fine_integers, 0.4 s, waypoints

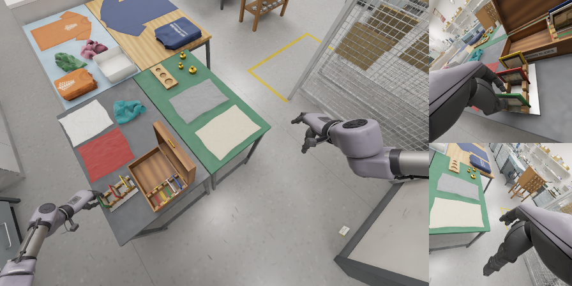R 482 -321 1237, 0 0 -100, 100 0 0, 96, tips 15 -12 123, 26 105 124, 5 106 125, -16 106 122, -40 102 103. L 323 578 890, 7 -7 -100, -94 32 -9, 7, tips 15 -31 124, 22 -62 125, 5 -43 74, -11 -40 66, -27 -37 59. Base. Camera 220 -2 1772, 41 -1 -91, -3 -100 0
48194,-32082,123729,22213,22212,-4,9600,1500,-1205,12306,2592,10542,12444,500,10633,12532,-1610,10618,12174,-3972,10202,10319,32273,57832,88978,-18117,25412,-1504,668,1498,-3113,12395,2180,-6228,12549,500,-4333,7416,-1132,-4032,6607,-2702,-3747,5918,0,0,0

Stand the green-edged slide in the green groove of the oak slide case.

48191,-32080,123730,22215,22217,-1,9600,1499,-1201,12307,2591,10539,12445,500,10631,12533,-1610,10615,12175,-3972,10200,10320,32273,57832,88378,-18114,25408,-1472,668,1491,-3124,12394,2213,-6219,12551,500,-4335,7427,-1140,-4044,6618,-2711,-3762,5908,7,-2,-1
